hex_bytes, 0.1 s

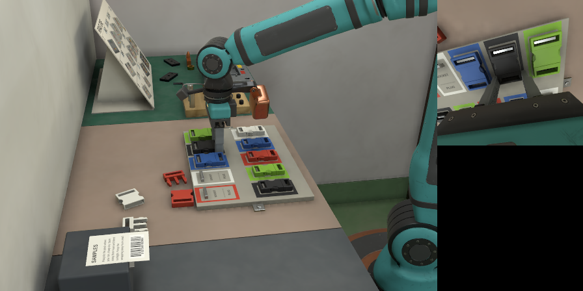R -7 589 1125, -1 100 0, -14 0 99, 46. Camera 614, 0 47 88, 100 1 0

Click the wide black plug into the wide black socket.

8037FF8008008007FF7AA
